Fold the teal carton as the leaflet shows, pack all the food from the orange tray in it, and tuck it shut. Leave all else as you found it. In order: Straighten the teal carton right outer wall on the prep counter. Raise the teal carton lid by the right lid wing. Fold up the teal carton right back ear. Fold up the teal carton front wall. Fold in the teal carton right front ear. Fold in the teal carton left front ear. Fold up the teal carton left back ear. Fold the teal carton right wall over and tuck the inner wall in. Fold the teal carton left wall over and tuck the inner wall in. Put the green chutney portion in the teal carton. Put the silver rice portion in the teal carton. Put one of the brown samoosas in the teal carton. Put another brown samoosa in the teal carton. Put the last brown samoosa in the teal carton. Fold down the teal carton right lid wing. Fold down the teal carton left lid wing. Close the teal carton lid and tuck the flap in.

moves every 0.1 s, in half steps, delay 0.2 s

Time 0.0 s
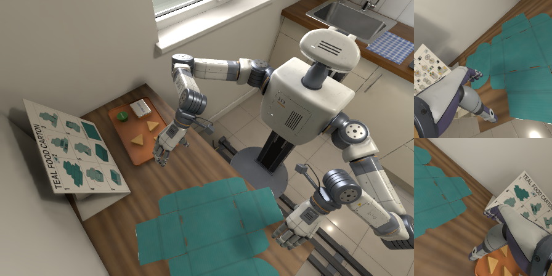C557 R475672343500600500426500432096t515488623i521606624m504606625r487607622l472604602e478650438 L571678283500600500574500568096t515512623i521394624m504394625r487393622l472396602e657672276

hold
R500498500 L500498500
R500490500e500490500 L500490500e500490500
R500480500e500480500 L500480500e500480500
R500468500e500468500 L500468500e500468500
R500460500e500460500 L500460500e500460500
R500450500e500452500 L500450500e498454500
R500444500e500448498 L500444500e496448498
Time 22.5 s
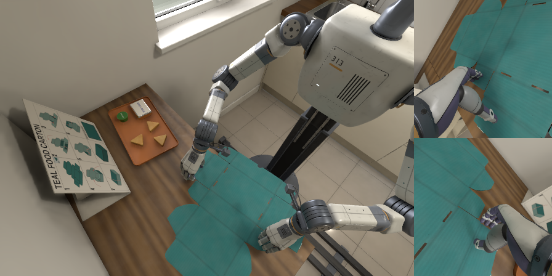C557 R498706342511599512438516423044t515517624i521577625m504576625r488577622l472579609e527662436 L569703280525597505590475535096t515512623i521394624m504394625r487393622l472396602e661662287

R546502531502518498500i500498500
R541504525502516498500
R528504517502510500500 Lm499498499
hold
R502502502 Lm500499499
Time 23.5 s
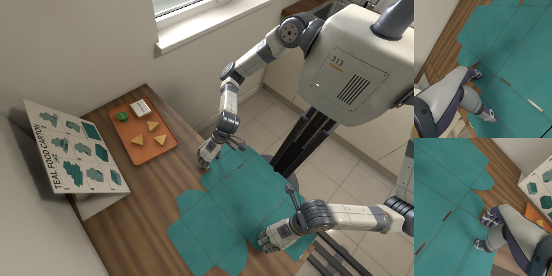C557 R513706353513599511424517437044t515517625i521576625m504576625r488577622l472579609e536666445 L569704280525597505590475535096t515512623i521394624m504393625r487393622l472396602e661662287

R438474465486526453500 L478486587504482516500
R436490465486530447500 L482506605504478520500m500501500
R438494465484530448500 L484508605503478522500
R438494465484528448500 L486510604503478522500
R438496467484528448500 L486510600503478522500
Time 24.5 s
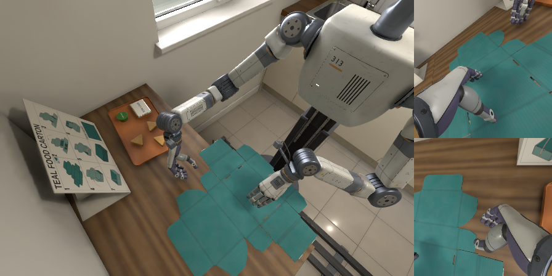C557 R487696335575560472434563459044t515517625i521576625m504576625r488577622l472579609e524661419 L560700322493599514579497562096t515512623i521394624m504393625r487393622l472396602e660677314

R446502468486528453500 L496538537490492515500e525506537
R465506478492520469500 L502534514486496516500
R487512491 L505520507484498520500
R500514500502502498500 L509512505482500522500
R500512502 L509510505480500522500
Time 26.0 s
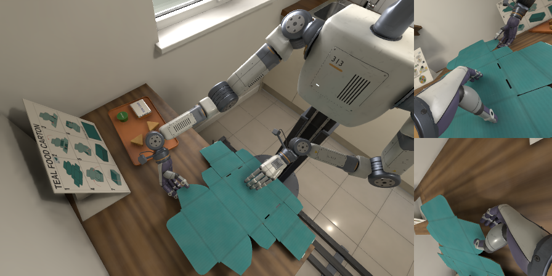C557 R484697315583521448456582464044t515517625i521576625m504576625r488577622l472579609e521654398 L558709338456589491566539565096t515512623i521394624m504393625r487393622l472396602e674678330

L500500500
Lt499500500
hold
R500496502t500505500i500495500m500495500r500495500l500494500 L500500498505500495500
R500492502 L498500496514500486500
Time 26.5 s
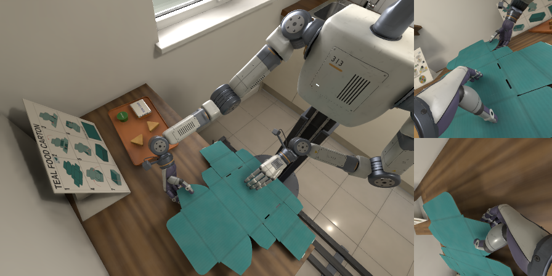C557 R487697311583521448456582464044t515517625i521576625m504576625r488577622l472579609e523655397 L558708338456589491566539565096t515512623i521394624m504393625r487393622l472396602e674678330

R500488502t500505500i500495500m500495500r500495500l500494500 L493498493522500477500e470504485
R500488500t500504500i500495500m500495500r500495500l500494500 L491500493523500473500e462504482
R500488502t500504500i500499500m500495500r500495500l500495500 L491500493523500473500
R500486502t500505500m500495500r500495500l500495500 L493502495523500475500
R505476505t500505500m500495500r500495500l500495500 L496506496520502480500
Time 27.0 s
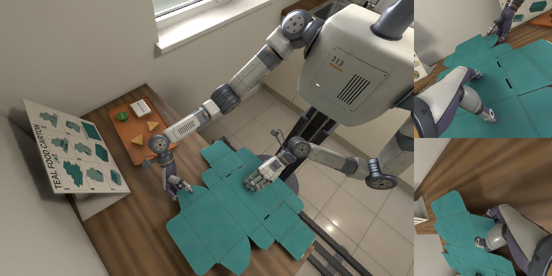C557 R488695312583521448456582464033t515523625i521571626m504570625r488571622l472571609e524655397 L557708337468595502569522569096t515512623i521394624m504394625r487393622l472396602e669679328

R511458511t500505500m500497500r500495500l500495500 L498510498513502486500t501500500
R522442518493500507500t500505500m500500499r500495500l500495500
R529440525484500518500t500505500r500495500l500495500
R536444530475500527500t500505500m500499499r500499500l500495500
R540448534472500534500t500505500m500499500r500500499l500495500 Lm500500502
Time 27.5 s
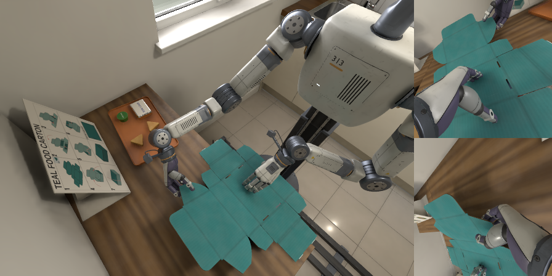C557 R490687314582522447454581463024t515530625i521571626m504567626r488563622l472563609e526659402 L557707337479597512571506570096t515512623i521394624m504394624r487393622l472396602e664679327

R545450537468498536500t499505500l500495500
R547454539468498536500t499505500l501500500
R547460541468500536500t500505500l501501500
R549464543468500536500t500505500
R556470546466500538500t500503498i500497499m500498499l500506500
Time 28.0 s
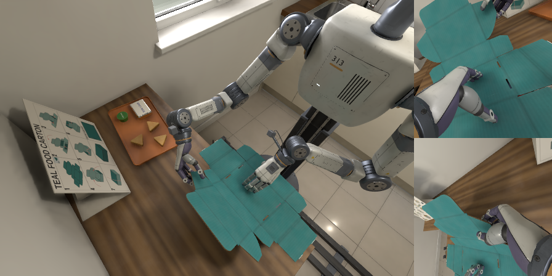C557 R500675322574532441435554447016t515538625i521571626m504567626r487564622l472558609e538670418 L557707337479597512571506570096t515512623i521394624m504393625r488393622l472396602e664679327

R562478549464498540500t501508496i500494499m500496499
R567486555463500543500t502514493i500491498m500494498r500498499l500504500
R569494556463500543500t502515493i499490498m500494498r500497499
R569502556463500543500l500499500 Lt499500500
R567512557463498543500e600492579
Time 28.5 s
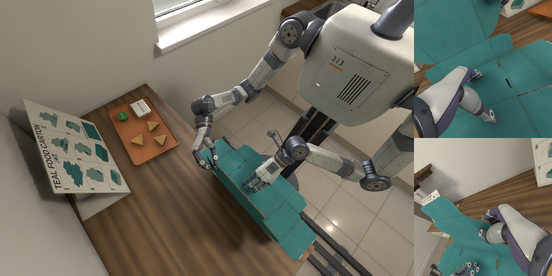C557 R514668333562537431423512437002t516549621i521566625m504565625r487563621l472564609e559678435 L557707337479597512571506570096t516512623i521394624m504393625r488393622l472396602e664679327

R565522557463498545500t501509496m501495498e596482577
R563530555463498545500e590476566 Lm500501501
R558536550465500542500i500493498e582476545
R551542542466500538500e566480531
R543542537470500534500e552486514 Lm500502501
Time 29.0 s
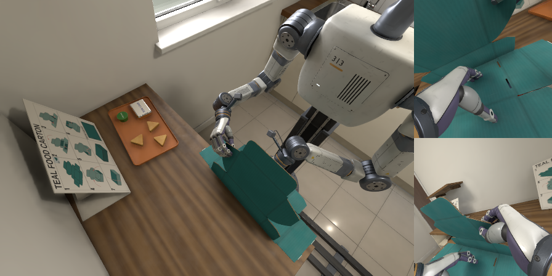C557 R529670345550536421427468440000t516550620i520565625m504564625r487563621l472564609e584675453 L557707337480597513571506570096t515512623i521394624m504393625r488393622l472396602e664679327

R536540532473500529500e539492504
R525532523482500522500e524496499
R509518511491498511500e508498499
Re498500500
R496504500500498500500 Lm500503502
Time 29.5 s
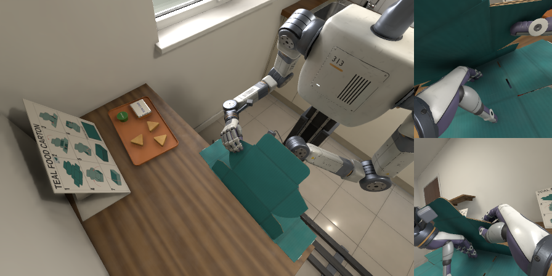C557 R541679355538527412443432454000t516550620i521564625m504564625r487563621l472563609e598672456 L557707337480597513571506570096t515512623i521394624m504393625r488393622l472396602e663680327

hold
hold
R474480481516500480500t500507497i500495499m500497499e450494536 Lm499503501
R451460463532502462500t500502499i500498500m500499500r500499500e395484565
R438454453539502455500t500499500i500501500m500501500r500501500l500501500
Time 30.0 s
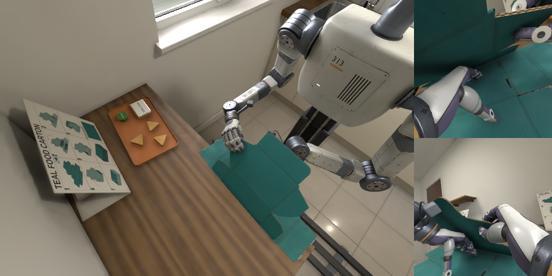C557 R542679356538526412444430455000t516550620i521564625m504564625r487563621l472563609e598672456 L557707337479597513571506570096t515512623i521394624m505393626r488393622l472396602e664680327

R438464453537502455500t500497500i500503500m500503500r500503500l500504500
R440472453533502458500t499495500i500505500m500505500r500505500l500506500
R442476452532500460500t499472503i500518500m500517500r500515500l499515500 L500516500
R442482452530500462500t499462503i500525500m500524500r500522501l500520500e353452487 Lm500504501
R434490449534500460500t499468502i500520500e392480452
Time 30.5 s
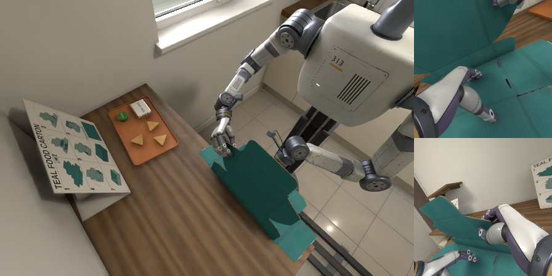C557 R528670345550535421425471440009t516545621i521570625m504569625r487567621l472569609e563664471 L557707337480597513571506570096t515512623i521394624m504393625r488393622l472396602e663680327

R425496442537502455500t499482501i500510500m500508500r500511500l502508500
R420506437541502451500i500503500m500499500r500503499l501502500
R420516439542502449500t500497500l500502499
R422528439542500449500
R425536444541500451500 L500512502
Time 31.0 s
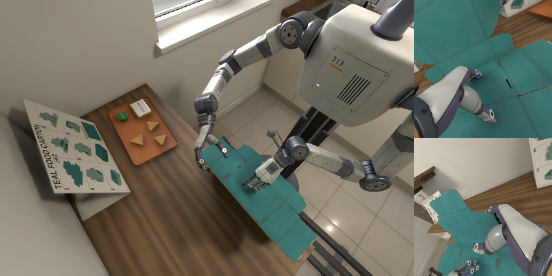C557 R512669332563536432423518438069t515507625i521594625m504589625r487588622l473588610e534659459 L557707337479597512571506570096t515513623i521394624m504394625r488393622l472396602e663680327

R433534476532500462500i500498500l500500501 L502498502504504496500t501500500
R436526522520500478500i500495500l501499501 L504478500503510494500
R442522555511500491500i500494500l500500501 L506470485501526490500
R447520565508500497500l500501500 L507474471496542486500m500499500
R470526556515500506500 L507486457496554482500m500497499e486470395
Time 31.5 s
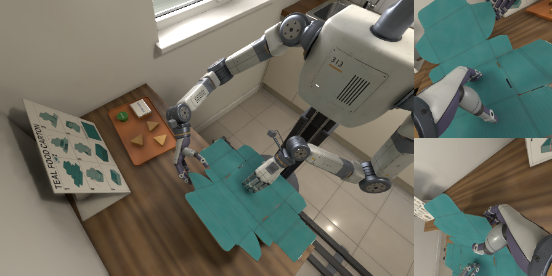C557 R495676328575530441436556448067t515507624i521590625m504588625r487588621l473589609e520656440 L557705336483597514574504567096t516513623i521394624m504396626r488393622l472396602e663680326

R495530543522498518500 L507490453496556482500t499500500e483462391
R518534532529496527500 L506490451496558482500
R531532527530496533500 L507492457496558482500
R537530522528496535500 L507492459496558482500
R537530520528494533500 L507492461496556480500
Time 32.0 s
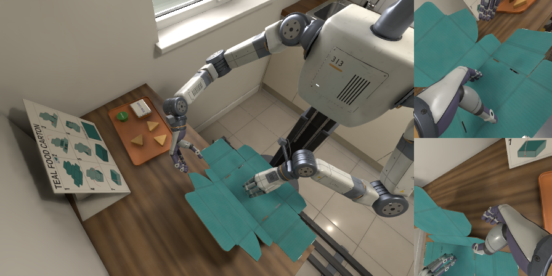C557 R492684340571548448430557457066t515507624i521587625m504588625r487588621l472590609e519651447 L560701326503599513596493527096t515513623i521394624m504394625r488393622l472396602e659673304

R536532518530494533500 L507492459494556481500
R536532518530494533500 L507492457494556483500
R538532518528496533500 L507492457496558482500
R538532518528496531500 L509492461496556482500
R540530501523496525500 L509492461496556482500
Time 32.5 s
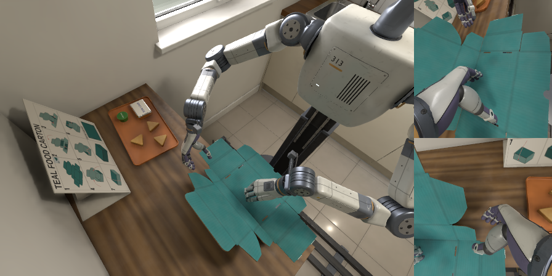C557 R500692345556575465418546465066t515507624i521587625m504588625r487588621l472590609e518648451 L562700316521598502597479485096t515513623i521394624m504394625r488393622l472396602e652662286

R542524479516496518500 L509494461494556483500
R540516459509498511500 L506506465494548485500
R537510453 L505518473497538488500
R524506467 L504520485499522492500
hold
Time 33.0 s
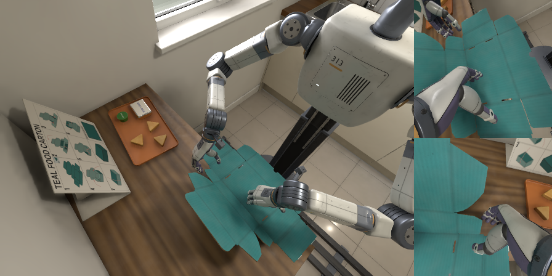C557 R510699343541589481411534470066t515507624i521587625m504588625r487588621l472590609e519653445 L564699305533593484574464443096t515513623i521394624m504394625r488393622l472396602e643653278

hold
hold
hold
R500502498 L500502498
hold
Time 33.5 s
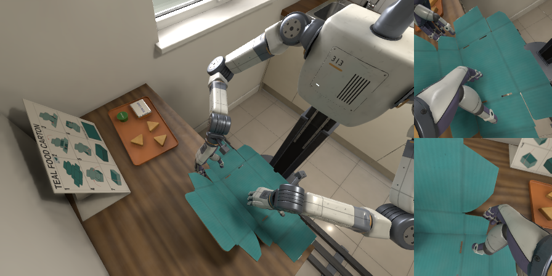C557 R512699340541589481411534470066t515507624i521587625m504588625r487588621l472590609e520655440 L565701304534592481569462438096t515513623i521394624m504394625r488393622l472396602e642652278

L502508496
R500498502 L503516494
R510492513500496502500 L503516494498500500500
R523484525502492504500
R540478532505488505500
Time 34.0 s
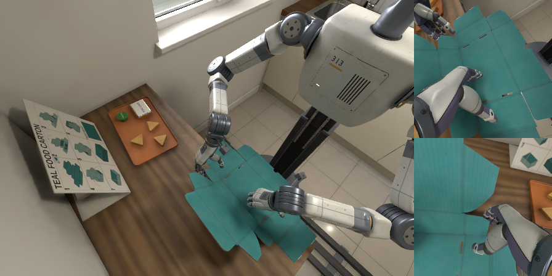C557 R512699340541589481411534470066t515507624i521587625m504588625r487588621l472590609e520655440 L565702304533592482569463438096t515513623i521394624m505394625r488393622l472396602e642653278

R550476530505488505500
R555478520502488502500 Lm498498501
R555480506502490498500
R551480488502492496500i500498500
R545482473499498494500i500497500 Lm498497501
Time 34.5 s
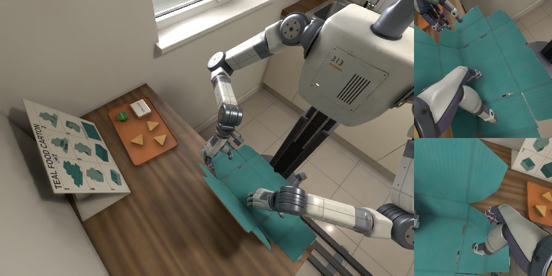C557 R523694347539591486413531463067t515507624i521589625m504588625r487588621l472590609e520653446 L565702304532593482569464438096t515513623i521394624m505395625r488393622l472396602e643653278

R538486459499500492500e501514456 L504512496
R533490452499502492500i501498501
R526502449498502498500i501498501 Lm498496500
R522514445496504504500
R512524446497506506500 Lm498495500
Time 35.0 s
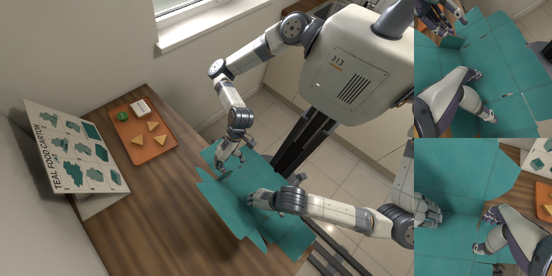C557 R533690339543589486415536462066t515507624i521588626m504588625r487588621l472590609e521657438 L565702304532593482569464438096t515513623i521394624m504395626r488393622l472396602e643653278

R504528447497508508500
R494532452499508508500 Lm498495500
R489534461499508508500
R494514487500504502500i500501499 Lm498494500
R504484516500496496500
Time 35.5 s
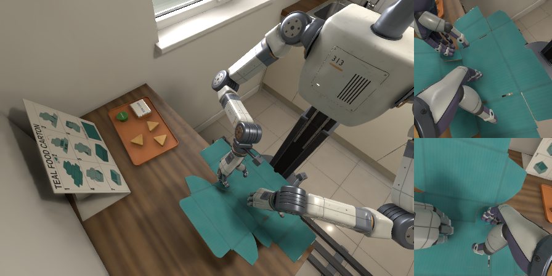C557 R535696327537591482411529466065t515507624i521585626m504588625r487588621l472590609e525662426 L565702304532593482569464438096t515513623i521394624m504395625r488393622l472396602e643653278

R508446533500492498500i500502499
R512424535498492504500e476480517 Lm498494500
R529448543496490517500i500502500e485486528
R551494560493484529500i500501500
R569532574492478537500 Lm498493499
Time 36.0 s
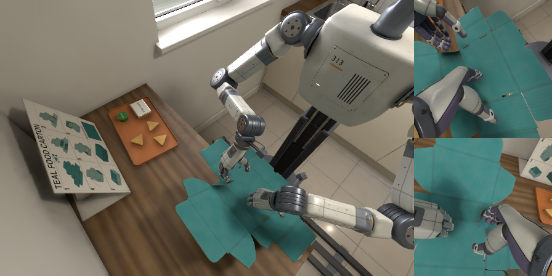C557 R536687332535592482411527463066t515507624i521587625m504588625r487588621l472590609e524661427 L565702304532593482569464438096t515513623i521394624m504395626r488393622l472396602e643653278

R574540580491478539500
R573540572489476540500 Lm498493499
R574540562487474542500e534504566
R572538548485472546500e534506550 Lm498492500
R568536534483474546500e537510538
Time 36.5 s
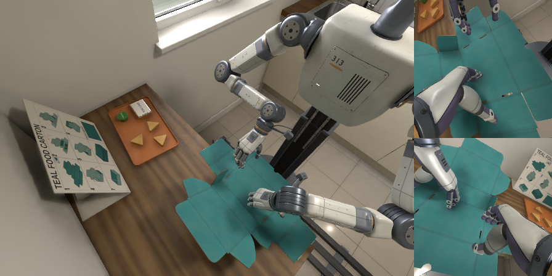C557 R552694349508597479416495446066t515507624i521588625m504588625r487588621l472590609e529661444 L565702304532593482569464438096t515513623i521394624m504395625r488393622l472396602e643653278

R565532525481474546500e537514528
R563532519481472546500
R549546508483474540500
R532562494486480532500 Lm499492499
R513552488492488519500
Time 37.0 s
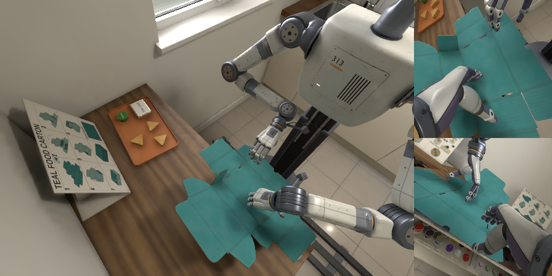C557 R567701356479591465437460433066t515507624i521588625m504588625r487588621l472590609e538664453 L565702304532593482569464438096t515513623i521394624m504394626r488393622l472396602e643653278

Lm499491498
R498504496
hold
Lm498491499
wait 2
R494502497
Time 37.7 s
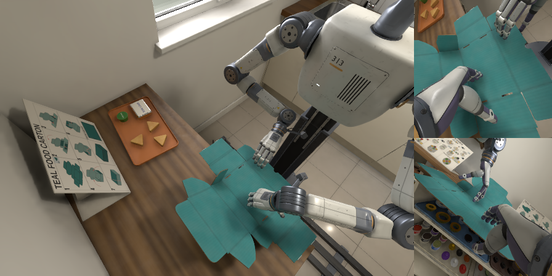C557 R571710355469585457451447431066t515507624i521588625m504588625r487588621l472590609e541666453 L565702303532593482569464438096t515513623i521394624m504394625r488393622l472396602e643653278

hold
hold
hold
R484498488
R475492477e484496486 Lm497491499
R475476479503500494500e478492486
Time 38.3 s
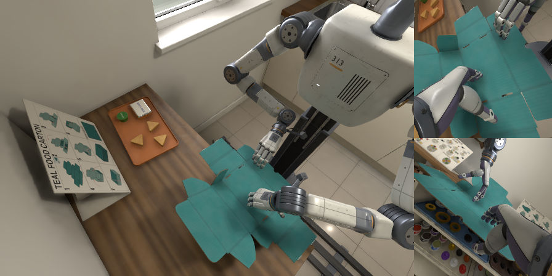C557 R571710355469585457451447431066t515507624i521588625m504588625r487588621l472590609e541666453 L565702303532593482569464438096t515513623i521394624m504394625r488393622l472396602e643653278

R484460486509500487500e477488493
R484448488514500482500
R480446482516498480500 Lm498491499
R471450477518498478500
R464454470515498476500t501504500
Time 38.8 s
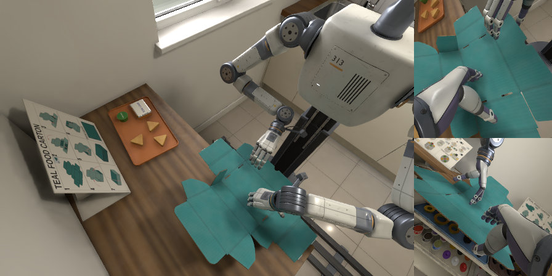C557 R566702351477590463447456428070t515503624i521588625m504588625r487588621l472590609e536664451 L565701304532593482570464438096t515513623i521394624m503394625r488393622l472396602e643653278

R458460465514496478500t501507501
R455464461512496482500t502508501e452476467 Lm500491499
R453472459509496487500t502509501e456474467
R455480459505496489500t502510501e463476472
R453492459505496491500e469476477 Lm501492499
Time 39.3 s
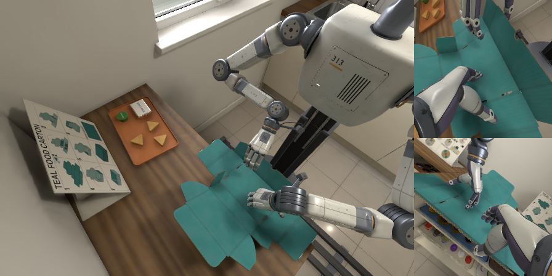C557 R558692345494596473443475422071t514502624i521588625m504588625r487588621l472590609e526659446 L565701303531593482570464438096t515513623i521394624m502393625r488393622l472396602e643653278

R453498459503498492500t502509500e471478479 Lm502493500
R453506461503498492500t502509500
R455514463503498492500t503509500 Lm503495500
R458522467503496494500t502508500
R467524474504498496500 Lm503495500
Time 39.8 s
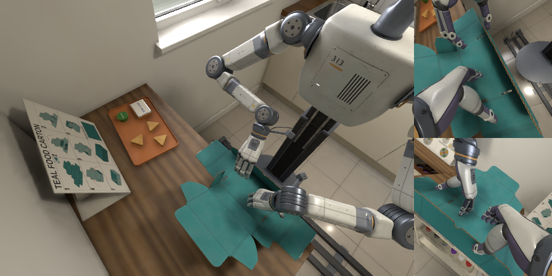C557 R548691337503597477444482419067t515506624i521588625m504588625r487588621l472590609e519653440 L565701303531593482570464438096t515513623i521394624m502391625r488393622l472396602e643653278

R493508495500500500500 Lm503496500
R520488518496504504500t500506500 Lm504496500
R540480534495506509500
R549484541495506511500t500504500e524520515 Lm503496500
R553496542495506511500t499503500 Lm503497500
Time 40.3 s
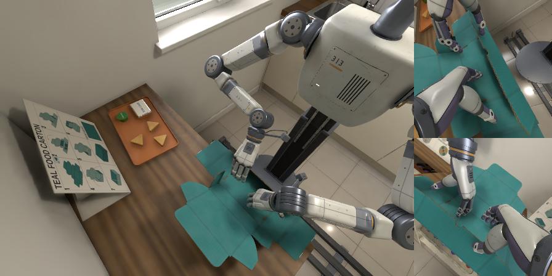C557 R546692334504597477445484418064t516509624i521588625m504588625r487588621l472590609e517652439 L564702303531593482570464438096t515513623i521394624m503392625r488393622l472396602e643653278

R548508545495506509500t499501500
R524522564493510507500t499500500 Lm504498500
R498528585491514505500t500498500e516478589
R472530586483528496500t500496500e513464597
R458524571476542487500t500496500 Lm503499501
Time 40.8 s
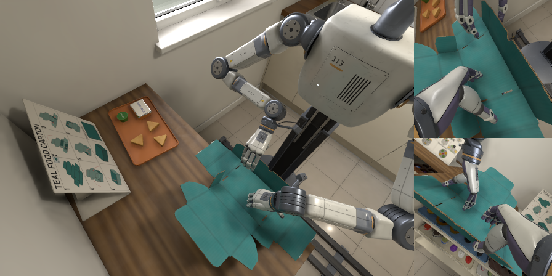C557 R556693348494596472440474424062t515511624i521588625m504588625r487588621l472590609e525657447 L564702303531593482570464439096t515513623i521394624m504391625r488393622l472396602e643653278

R450522558474550481500
R452520554474552481500 Lm503499500
R452520552472552481500t500499500
R456520552474548483500e516484536
R470514534483532490500e508490519 Lm503500501
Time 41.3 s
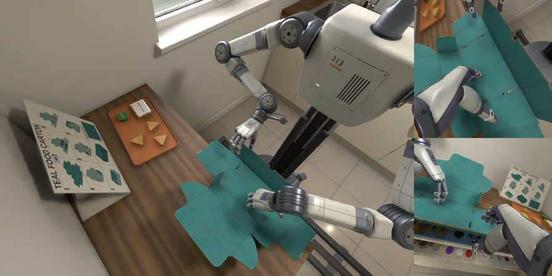C557 R546698364492589456415471457066t515507625i521588625m504588625r487588621l472590609e529649467 L564702303531593482570464439096t515513623i521394624m504392625r488393622l472396602e643653278

hold
R498500498498504500500 Lm503500502
R502500498 Lm503500501
Lm503501501
Lm503501501
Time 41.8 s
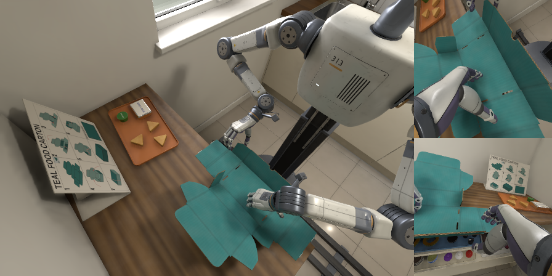C557 R541700370488585448407472477066t515507625i521588625m504588625r487588621l472590609e532647472 L564702303531593482570464439096t515513623i521394624m504393625r488393622l472396602e643653278

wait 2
R502500500
R504500500
Lm502501502
Lm502502502
hold
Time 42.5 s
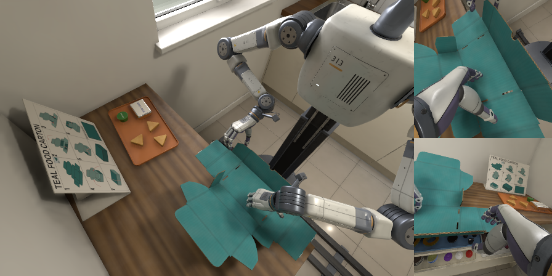C557 R541700370488585448407472477066t515507625i521588625m504588625r487588621l472590609e532648472 L564702303531593482570464439096t515513623i521394624m504393625r488393622l472396602e643653278

hold
R462490484498494500500
R430480468496488500500 Lm502502501
R422474455
R448476452494496499500
R472482447491498493500e483506474 Lm502502500
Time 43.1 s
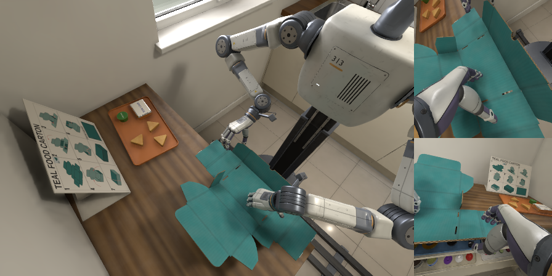C557 R535698367489584447408472474067t515506625i521588625m504588625r487588621l472590609e528644472 L564702303531593482570464438096t515513623i521394624m504393626r488393622l472396602e643653278

R483490444488498487500e485510472 Lm502501500
R497494444488498485500t501503500
R512494448491500489500
R529494454495500491500t501503500
R541496459497498490500t502503500 Lm502500501
